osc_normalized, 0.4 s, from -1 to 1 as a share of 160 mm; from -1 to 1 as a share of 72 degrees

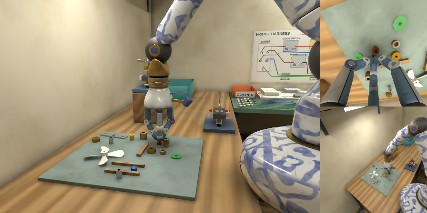R 470 -52 38, 1 -1 -100, 59 81 0, 1, tips 0 -9 147, 7 3 147, -7 4 147. Base. Camera 211 558 290, 37 -90 -24, -92 -38 -1

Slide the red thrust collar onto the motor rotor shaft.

[0.000, 0.003, 0.008, 0.000, 0.000, 0.000, 0.97, 0.000, -0.039, 0.002, 0.015, 0.010, -0.021, -0.018, 0.009, -0.017, 0.000, 0.000, 0.000]
